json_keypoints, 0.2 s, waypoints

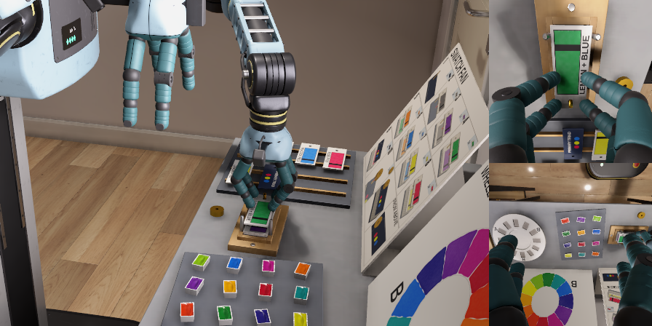R 366 -348 320, 0 0 -100, 0 100 0, 112, tips 19 -66 131, 19 66 131, -19 66 131, -19 -66 131. L 468 -93 53, -1 0 -100, -100 3 1, 21, tips 19 19 130, 19 -18 130, -19 -18 131, -19 19 130. Base. Camera 579 -1092 611, -13 89 -44, 99 16 3
{"right": {"points": [365.8, -348.1, 440.0, 365.5, -413.8, 319.9, 365.5, -282.1, 320.0], "thumb": [18.6, -65.9, 131.2], "index": [18.6, 65.7, 131.2], "middle": [-18.6, 65.7, 131.2], "ring": [-18.6, -65.7, 131.2]}, "left": {"points": [468.9, -93.8, 173.5, 447.3, -92.8, 53.6, 488.6, -94.1, 53.3], "thumb": [18.6, 19.0, 130.3], "index": [18.6, -18.5, 130.4], "middle": [-18.6, -18.4, 130.6], "ring": [-18.6, 19.0, 130.4]}, "base": [0.0, 0.0, 0.000]}

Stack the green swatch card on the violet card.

{"right": {"points": [365.6, -348.2, 439.9, 365.5, -413.9, 319.9, 365.5, -282.2, 320.0]}, "left": {"points": [468.2, -93.5, 172.8, 454.1, -92.8, 52.9, 480.8, -93.7, 52.7], "thumb": [18.6, 0.0, 122.3], "index": [18.6, 11.5, 115.4], "middle": [-18.6, 10.5, 115.6], "ring": [-18.6, -10.0, 116.4]}, "base": [0.1, 0.0, 0.000]}
